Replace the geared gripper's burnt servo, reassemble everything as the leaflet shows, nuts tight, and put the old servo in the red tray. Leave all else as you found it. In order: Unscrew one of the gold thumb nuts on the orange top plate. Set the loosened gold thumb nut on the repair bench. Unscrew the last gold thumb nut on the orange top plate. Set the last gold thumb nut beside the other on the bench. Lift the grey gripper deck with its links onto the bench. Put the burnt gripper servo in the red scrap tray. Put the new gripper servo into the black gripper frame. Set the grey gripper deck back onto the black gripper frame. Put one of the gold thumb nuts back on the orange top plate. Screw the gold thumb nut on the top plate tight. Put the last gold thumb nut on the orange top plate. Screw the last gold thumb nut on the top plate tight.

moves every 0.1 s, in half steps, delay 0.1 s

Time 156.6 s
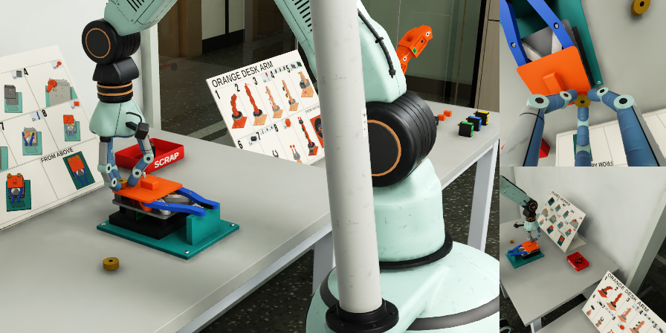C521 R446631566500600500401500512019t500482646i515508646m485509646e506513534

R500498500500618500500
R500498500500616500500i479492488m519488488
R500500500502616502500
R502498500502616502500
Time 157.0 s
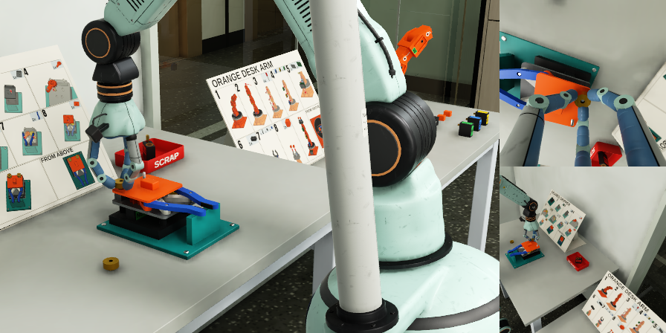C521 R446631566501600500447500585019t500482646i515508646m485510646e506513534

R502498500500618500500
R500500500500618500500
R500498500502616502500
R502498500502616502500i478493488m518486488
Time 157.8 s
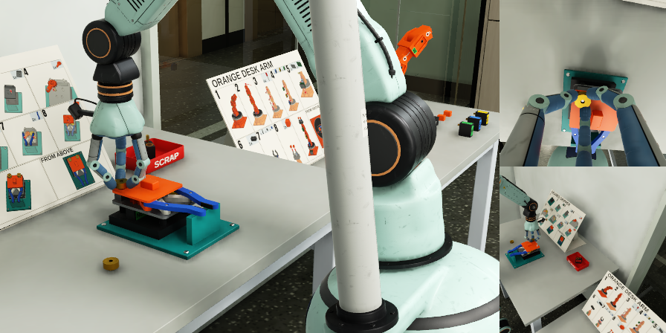C521 R446632566500600500594500535019t500483646i517505646m488513646e506513534

R502500498500610500500t500514493i474499488m513479489
R500500500500570500500i476496488m510479490
R500498500500526500500
Rt500516492m508477490
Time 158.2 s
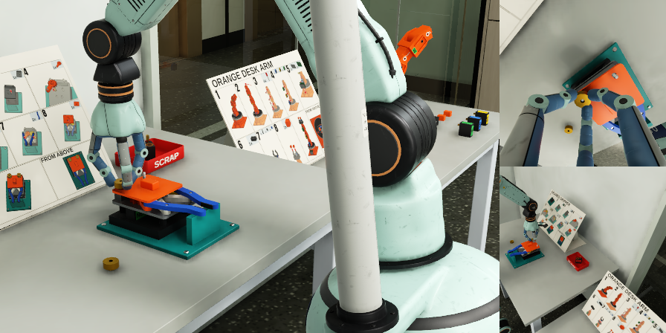C521 R447632566500600500596500473019t500482646i515508646m491514645e506513534

hold
Rt500513494i485495492m509483491
Rt500504498i494500498m503494498
Rt500499500i501501500m500501500
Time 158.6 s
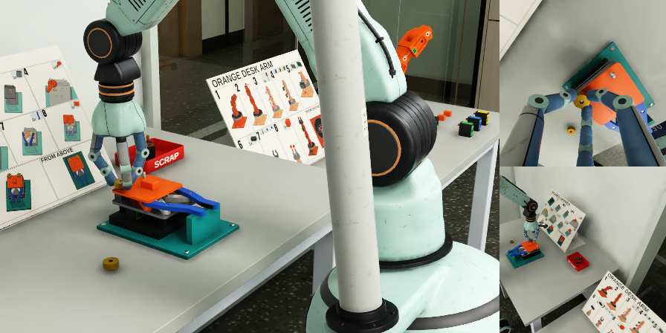C521 R447631566500600500596500471019t500481646i514507646m490514645e506513535

Rt500497500i503502500m497501500
R498500498t500496500i503503500m496502500
Rm496501500
Rt500499500
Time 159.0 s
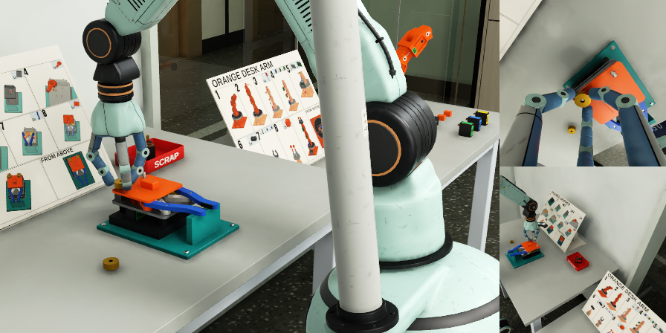C521 R447631566500600500596500471027t500477646i518510646m487517646e506513534

hold
Ri502501500m496498501
Rt500499500i502502500m495497501
Rm495496501
hold
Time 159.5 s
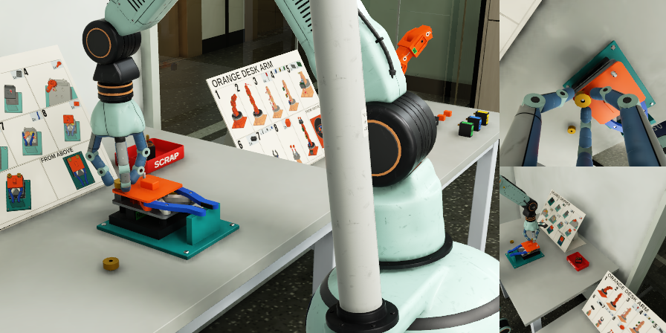C521 R447631566500600500596500472030t500477646i520511646m482514646e506513534

hold
R500478500500494500500t500499500i501501500m498500500
R501458496500484500500m498500500
R502456482500458500500
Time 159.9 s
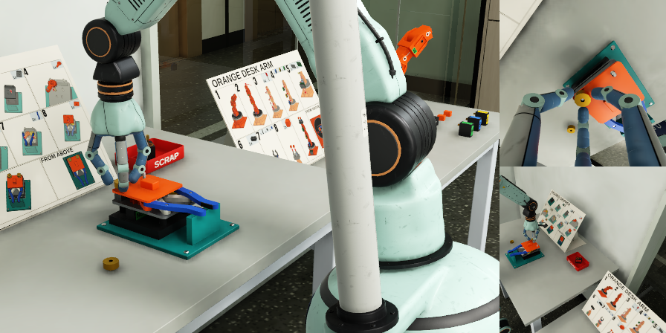C521 R446628566500600500597500475032t500476646i521512646m480512647e508511533

R503466466500432500500i501500500
R501484450500414500500
R502498438500404498500
R503510434498400498500
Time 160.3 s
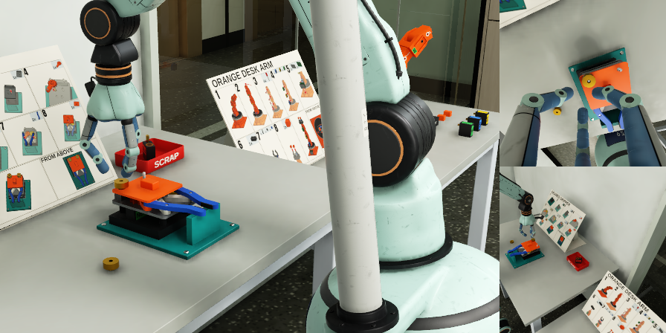C521 R447623557500600500596500529034t500475646i522512646m479512647e512508528

R503516432498398500500
R503520434498400500500
R503522436498400500500
R502526438498400500500
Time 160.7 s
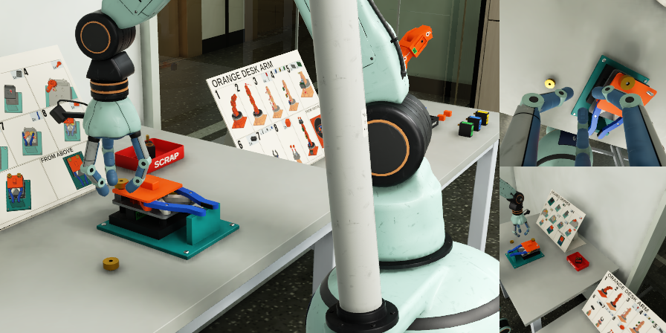C521 R448626542500600500548500588034t500475646i522512646m479512647e512507524

R502528438498400500500
R502534442500400500500
R501540446500402500500
R501544460498410498500
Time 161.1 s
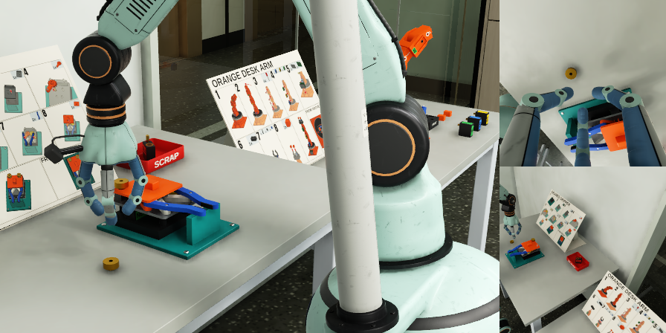C521 R448633529500600501473499596034t500475646i522512646m479512647e508508521

R499542474498426498500
R500536488498452500500
R501528496498478502500
R502516500500492500500
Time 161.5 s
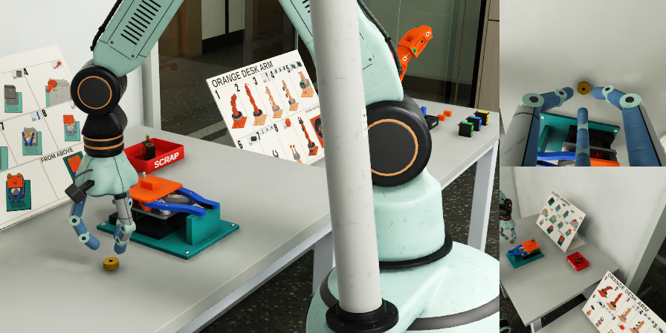C521 R448642524500600500432500574034t500475646i522512646m479512647e503511521

R500504500500498500500
hold
hold
hold
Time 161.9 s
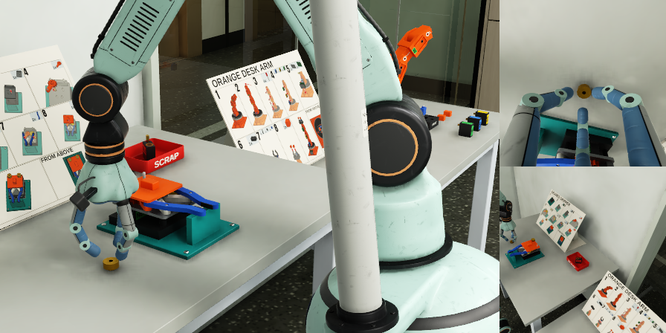C521 R449643524500600500431500572034t500475646i522512646m479512647e503511521

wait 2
R498516500
R494530499
R494528499
R498518500
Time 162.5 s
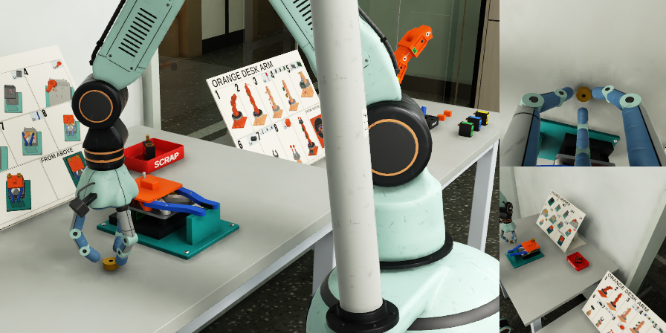C521 R448647524500600500431500572034t500475646i522512646m479512647e499514521

R502510500
hold
hold
Rt500505500i496498500m504497500
hold
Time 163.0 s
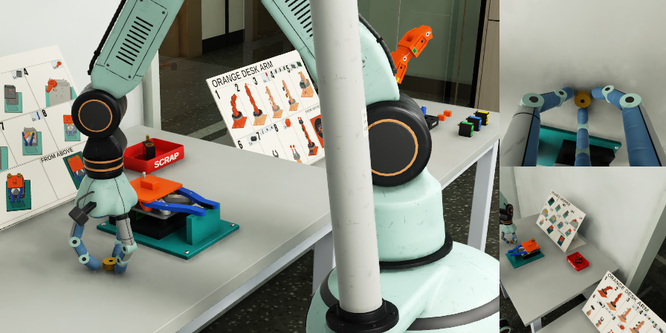C521 R448649524500600500431500572033t500475646i522512646m479512647e498514521

Rt500505500i496498500m505497500
Rt500505500i496498500m505498500
Rt500505500i496498500m505498500
Rt500499500i496498500m501500500
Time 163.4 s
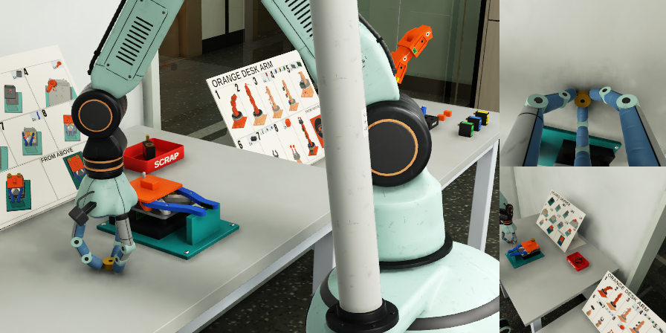C521 R448649524500600500431500573023t500481647i517510647m483510647e498514521

Rt500504498i495497498m506496497
Rt500510495i488493493m513492492
Rt500517492i482489488m520488487
Ri481489488m520488487
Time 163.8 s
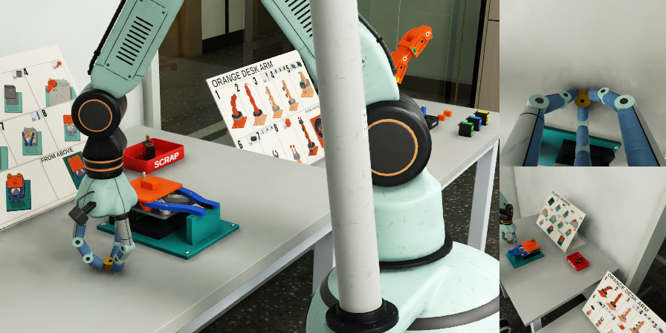C521 R448649524500600500431500573019t500482646i515509646m485509646e498514521

Rt500517492m519488489
Ri483490490
hold
Ri483489490
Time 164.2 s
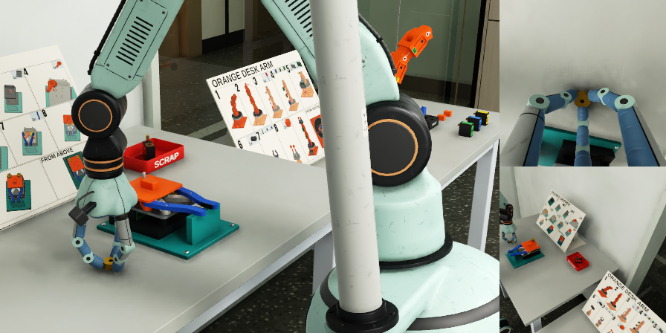C521 R448649524500600500431500573019t500482646i515509646m485509646e498514521

hold
R500496500502498500500
R500482502502490500500
R501466504500476500500
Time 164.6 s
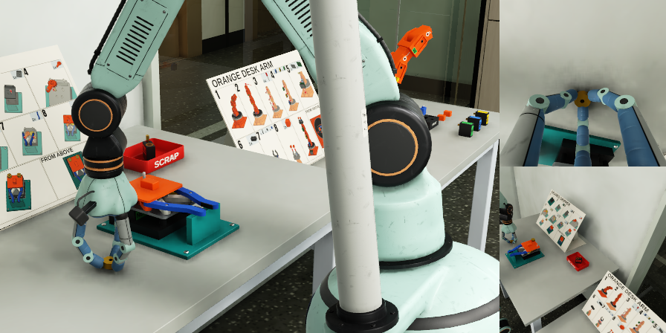C521 R448647524500600501429499570019t500482646i515509646m485509646e499514521

R504456515500450500500
R504452529500424500500
R506454543500408498500
R507456555501402496500
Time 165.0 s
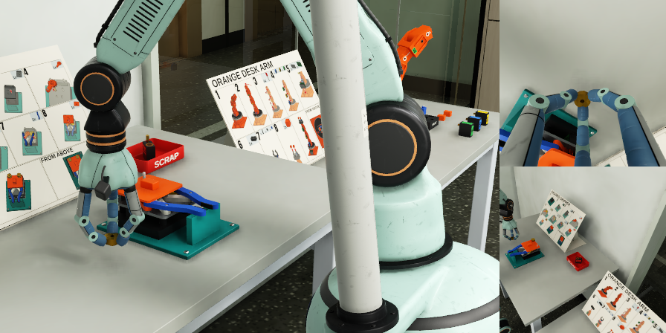C521 R449637530499600500403499525019t500482646i515509646m486509646e507509522

R508462562500400498500m518487489
R508466564500398498500
R510470564500400498500
R509472566500398498500
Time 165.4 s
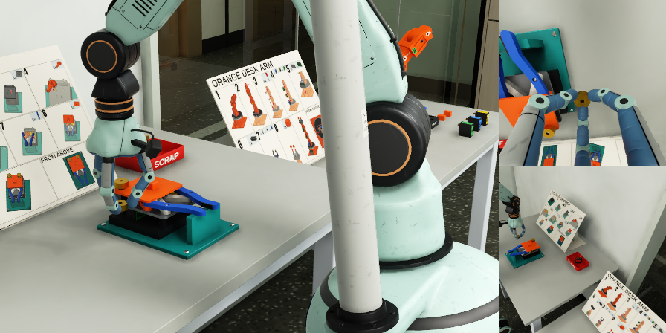C521 R450629544500600500413500451019t500482646i515509646m485509646e512507525

R509472566500398498500
R507472566502398498500
R507474566502398498500i484488490
R509476566500398498500
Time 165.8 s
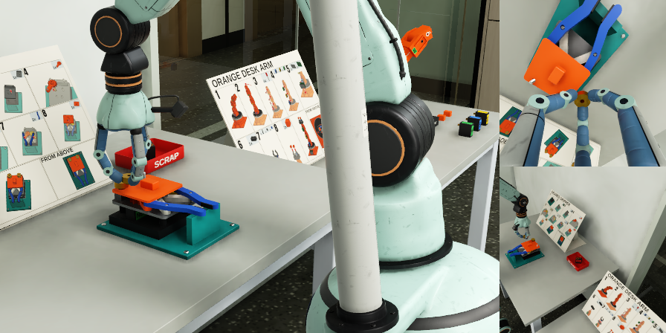C521 R452623559500600500472500404019t500482646i515509646m485509646e515507529

R509482568500398498500
R509490568500400500500
R508504558500410500500
R506518545502424500500
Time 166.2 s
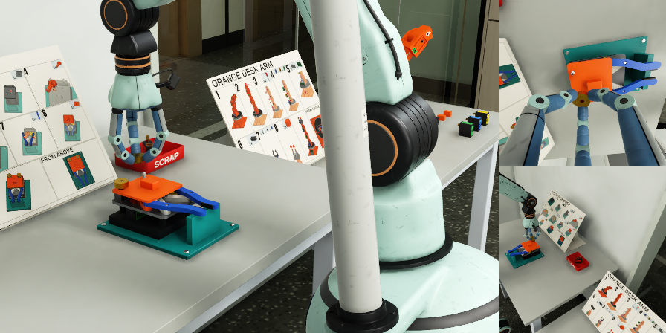C521 R454621573500600499544500410019t500482646i515508646m486508646e514508533

R503524525502446498500t500517491m517486489
R501520510502468500500
R500512500500486500500
hold
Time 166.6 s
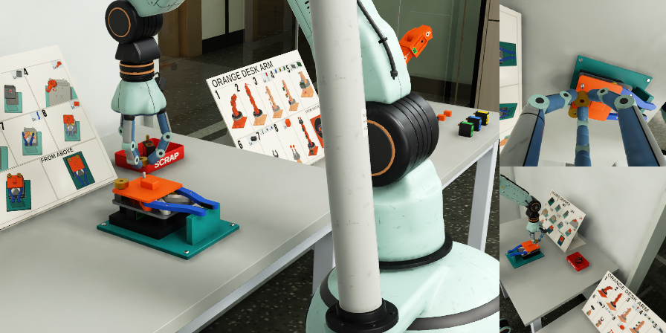C521 R455625576500600500567500426019t500482646i515508646m485508646e512510536

hold
hold
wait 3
R501506506501500504500
R504512513503500508500
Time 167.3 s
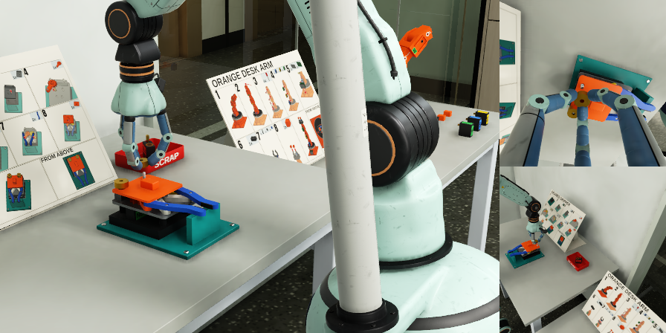C521 R454626577499600501568501426019t500482646i515508646m485508646e512510536

R505514511503500506500
R503514506
R502512502
R500510500
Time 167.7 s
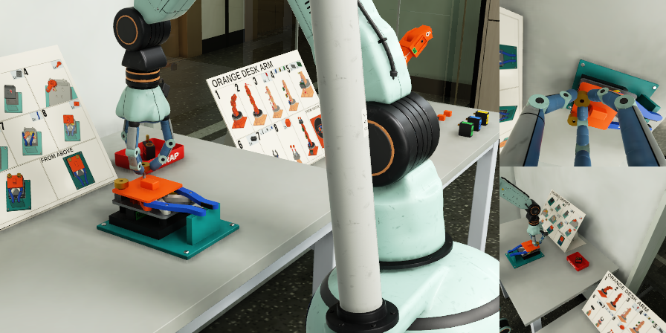C521 R455629578496600502567504426019t500482646i515508646m485508646e512510537

hold
R500502500
hold
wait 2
R500504500
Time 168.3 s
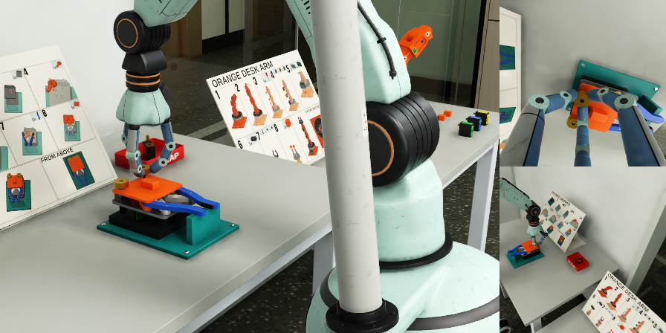C521 R455630578496600502567504426019t500482646i515508646m485508646e511511537

R500508500500508500500
R500506500498546502500
R500502500496586501500i485488490m516486489
R498500502496604501500
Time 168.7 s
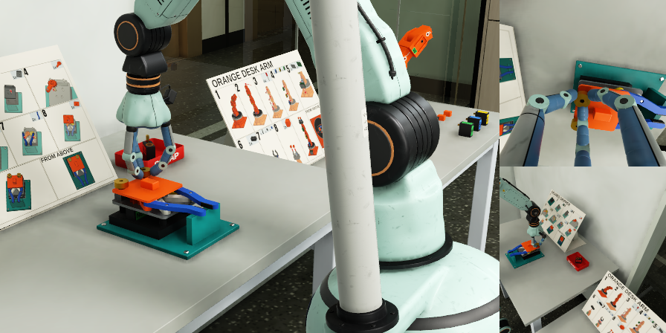C521 R455631578496600502539503408019t500482646i515508646m485508646e511511538

R498500502498608502500
R500500502498610502500
R500500500496610501500
R500500502496608501500
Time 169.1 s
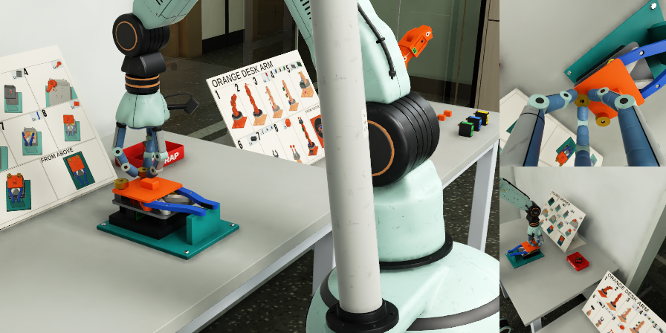C521 R455631578497600502458500409019t500482646i515508646m485508646e511511538

R500500502498608502500
R500500500498608502500
R500500500498608502500
R500500500498608502500
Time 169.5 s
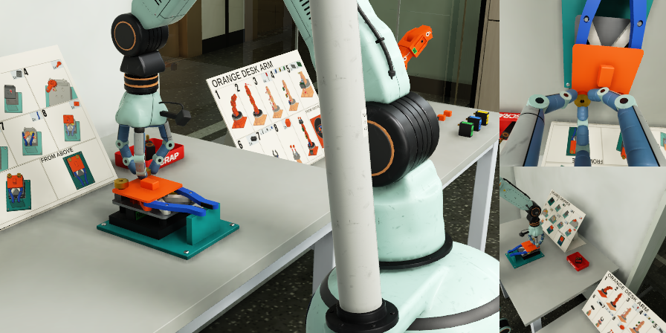C521 R455631579498600502405498470019t500482646i515508646m485508646e510511538

R500500500498608502500
R500500500498608502500
R500500500498608502500
R500500500498608502500m515484489
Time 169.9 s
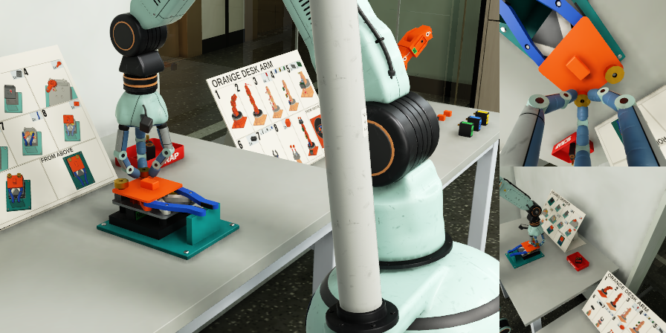C521 R455631579499600501413498550019t500482646i515508646m485508646e510512538

R500500500498608502500
R500500500498608502500
R500500498500608502500
R500500498500610502500
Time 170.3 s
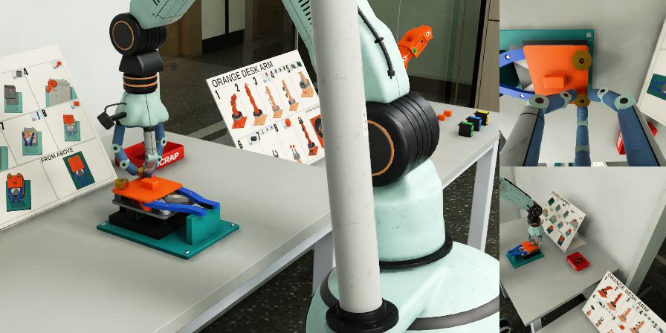C521 R455631579499600501478499598019t500482646i515508646m485508646e510512538

R500500498500608502500
R498500500500608500500
R498498500500610500500
R498498500500608502500
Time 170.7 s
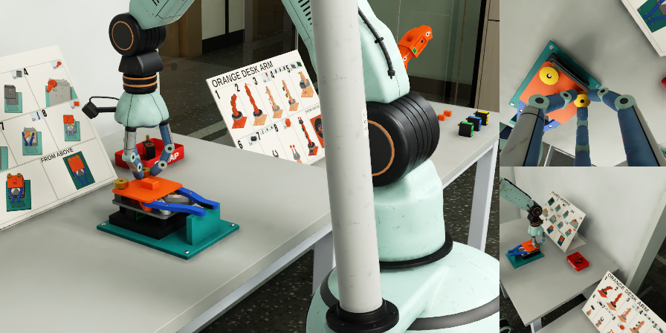C521 R455631579500600501557500582019t500482646i515508646m485508646e509512538

R498500500500608502500
R498500500500610500500
R498498500500602500500
R498498500502562500500
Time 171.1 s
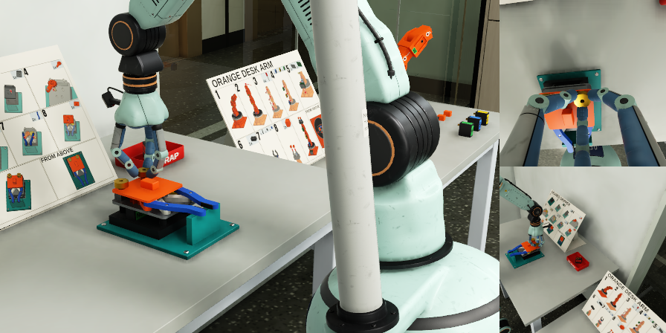C521 R455631579500600500599500516019t500482646i515508646m485508646e509512538

R498498500502522500500
hold
hold
Rt500513493i488491493m513489492
R498498502500488500500t500505498i496497498m504496498
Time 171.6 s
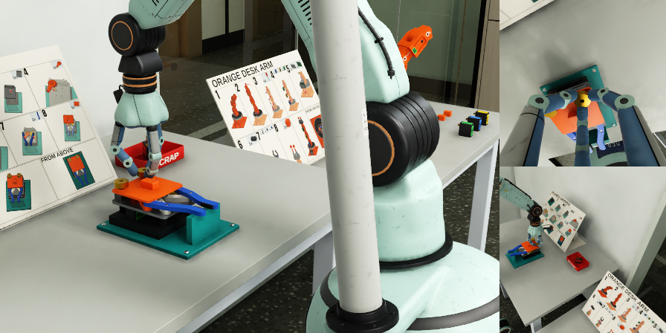C521 R455631579500600500600500506019t500482646i515508646m485508646e509512538

R498496502500448500500t500499500i501500500m499500500
R498494500500404500500t500497500i503501500m497501500
R498494500500386500500t500496500i504501500m497502500
R500496500500382498500
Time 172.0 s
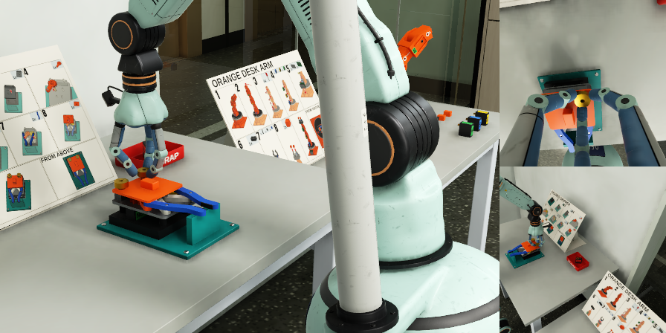C521 R455630579500600500585500553024t500480646i517510646m482509647e510512538

R500498500500382498500i501501500
R500500500498382498500m499501500
R500500500498384498500t500499500i501501500
R500500502498382500500
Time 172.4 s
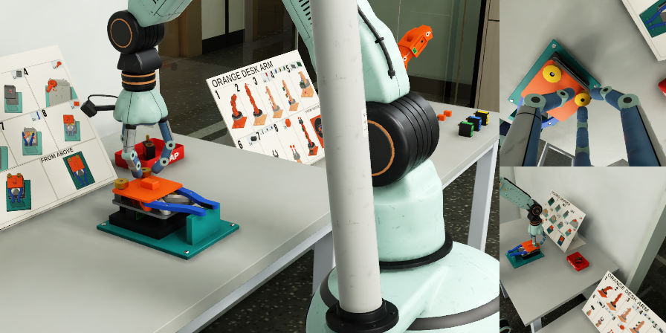C521 R455630579500600500512500599029t500477646i519511646m480511647e510512538

R500500500500382500500
R500500500500384500500m500501499
R500500500500382498500
R500500500500382498500m499501500
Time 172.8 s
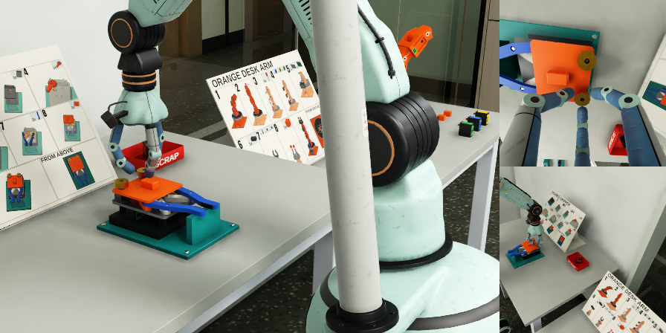C521 R455630579500600501430499571030t500477646i520512646m480511646e510512538

R500500500498382498500
R500500500498382498500
R500500500500384498500
R500500500500382500500
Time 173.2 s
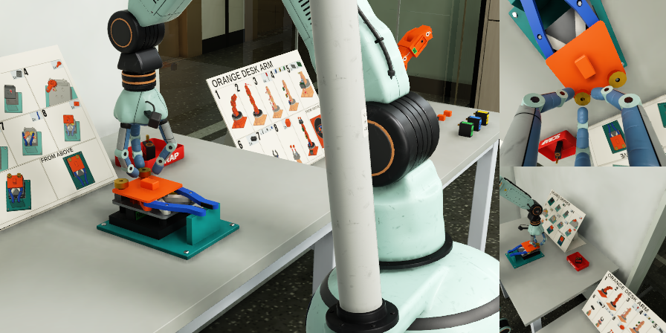C521 R455630579500600500401500490031t500477646i520512646m479512647e510512538

R500500500498382500500
R500500500500382498500
R500500500500382498500
R500500500500384498500
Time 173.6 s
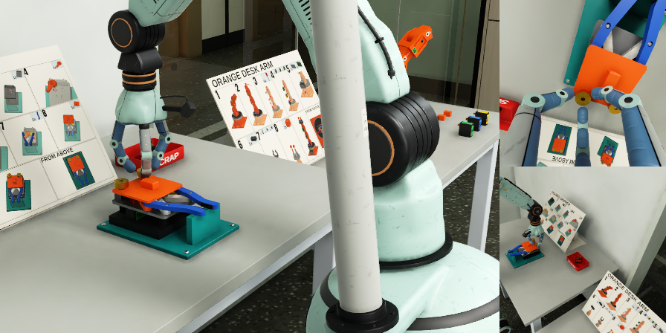C521 R455630579500600501446500416031t500477646i520512646m479512647e510512538

R500500500500382500500
R500500500498382500500
R500502500500384498500
R500506500500392498500
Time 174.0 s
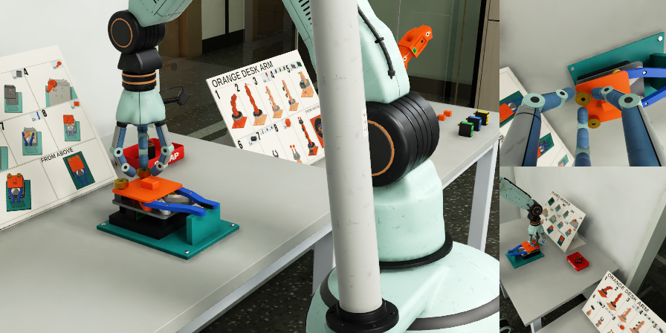C521 R455630579500600500532500405031t500477646i520512646m479512647e510512538

R500504500500432500500
hold
hold
hold
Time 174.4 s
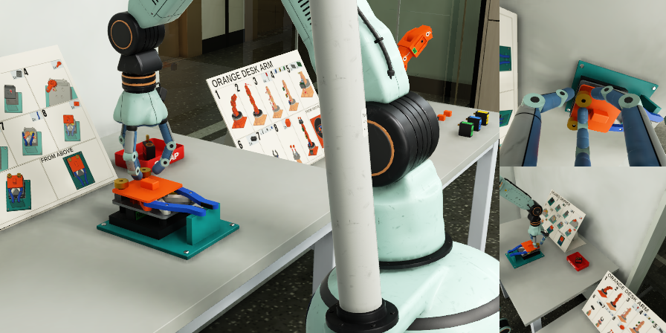C521 R455630579500600501568501426031t500477646i520512646m479512647e509512538

Rt500504500i497498500m504498500
R500500500500502500500
Rt500504500i497498500m504497500
R500500500500504500500t500504500i496498500m504497500
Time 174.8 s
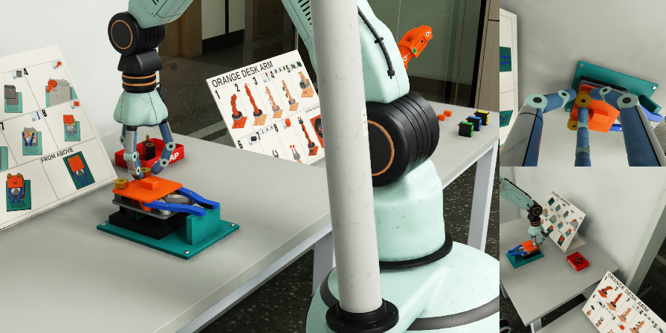C521 R455630579500600501567501426024t500481646i518510646m482510647e510512538

Rt500504500m501500500
R500500500500502500500t500501500i499500500m501499499
R500500500500502500500t500505497i492496496m509495495
R500502500500512500500t500511494i485492492m516490491
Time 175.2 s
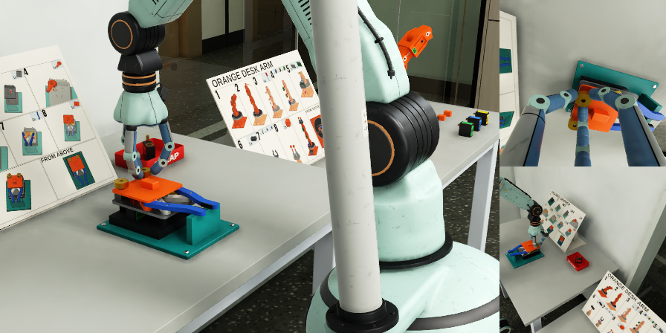C521 R455630579500600501565501424022t500482647i517510647m483510647e510512538

R500502500500552500500i486492492m516491492
R500500500500594500500m514492493
R500500500500612500500i485492492m514492492
R502500500500616502500t500512494i483491490m516491491
